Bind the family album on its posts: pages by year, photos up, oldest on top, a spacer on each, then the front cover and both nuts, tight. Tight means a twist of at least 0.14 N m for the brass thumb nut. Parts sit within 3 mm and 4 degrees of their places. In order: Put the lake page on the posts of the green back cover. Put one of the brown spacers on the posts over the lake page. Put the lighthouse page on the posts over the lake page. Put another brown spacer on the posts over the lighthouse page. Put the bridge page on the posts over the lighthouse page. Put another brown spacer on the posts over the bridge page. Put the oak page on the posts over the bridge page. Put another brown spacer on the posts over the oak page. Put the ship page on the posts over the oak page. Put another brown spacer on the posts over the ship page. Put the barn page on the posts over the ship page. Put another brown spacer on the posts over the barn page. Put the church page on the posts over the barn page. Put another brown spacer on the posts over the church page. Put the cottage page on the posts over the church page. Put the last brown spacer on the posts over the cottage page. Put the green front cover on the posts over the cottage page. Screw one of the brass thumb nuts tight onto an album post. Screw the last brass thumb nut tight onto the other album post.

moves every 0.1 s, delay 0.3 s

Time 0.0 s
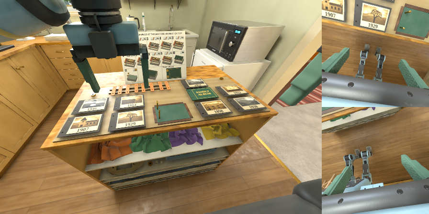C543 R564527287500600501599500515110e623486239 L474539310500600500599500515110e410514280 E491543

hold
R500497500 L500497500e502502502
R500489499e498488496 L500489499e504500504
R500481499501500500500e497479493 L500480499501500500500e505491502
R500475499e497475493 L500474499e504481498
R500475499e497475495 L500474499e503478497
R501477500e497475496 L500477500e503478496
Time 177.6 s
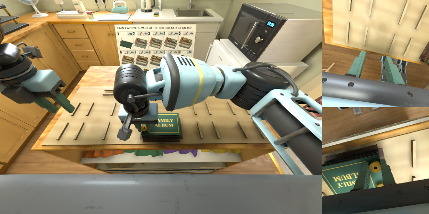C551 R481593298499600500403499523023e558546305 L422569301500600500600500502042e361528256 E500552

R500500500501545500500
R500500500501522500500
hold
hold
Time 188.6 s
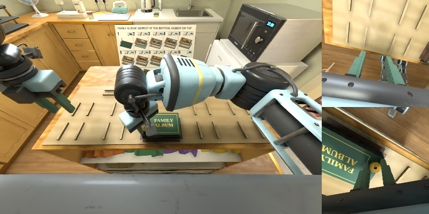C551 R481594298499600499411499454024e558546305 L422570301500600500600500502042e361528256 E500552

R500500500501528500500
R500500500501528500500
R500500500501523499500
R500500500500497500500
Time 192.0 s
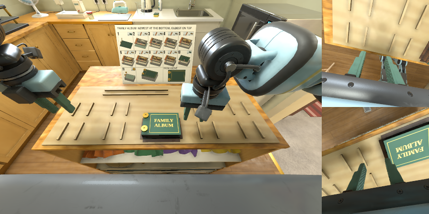C551 R529574301498600500401498513043e605535292 L422570301500600500600500502042e360528256 E500552

hold
hold
hold
hold
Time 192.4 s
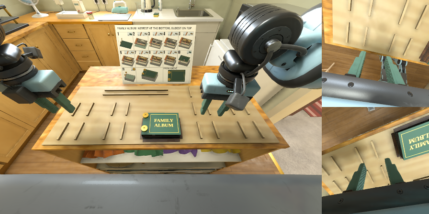C551 R537570302499600500401498513043e612533287 L422570302500600500600500502042e360528256 E500552

hold
hold
hold
hold
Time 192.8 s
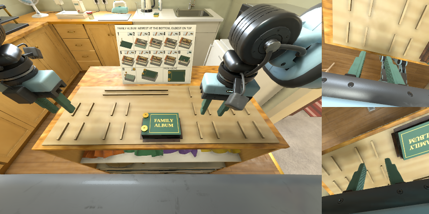C551 R537570302499600500401499513043e612533288 L422570302500600500600500502042e360528256 E500552

hold
hold
hold
hold
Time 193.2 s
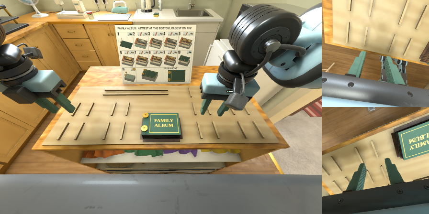C551 R537570302499600500401499513043e612533288 L422570302500600500600500502042e360528256 E500552

done
